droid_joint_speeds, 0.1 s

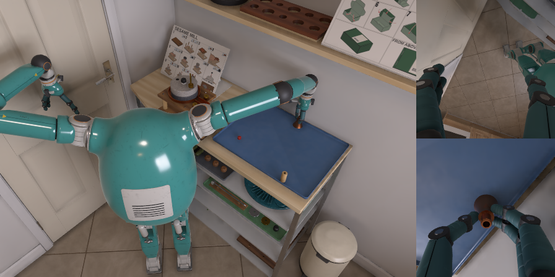R joints 98 106 -131 59 -50 66 149, 265 -754 51, 0 0 -100, 98 -20 0, 18, tips 0 -19 145, 12 17 147, -12 16 147. L joints 80 121 -49 131 -57 94 -74, 251 378 239, 0 -1 -100, -35 -94 1, 126, tips 0 75 145, 12 -74 147, -12 -74 147. Torso joints 480. Base. Camera -903 -155 1198, 68 -7 -73, -11 -99 0

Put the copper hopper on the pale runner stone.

[0.01, 0.00, 0.01, 0.00, -0.01, 0.01, 0.01, 0.99, 0.000, 0.021, -0.011, 0.000, -0.009, -0.012, 0.000, -0.009, -0.012, 0.00, 0.00, 0.00, 0.00, 0.00, 0.00, 0.00, 0.00, 0.000, 0.000, 0.000, 0.000, 0.000, 0.000, 0.000, 0.000, 0.000, 0.000, 0.000, 0.000, 0.00]
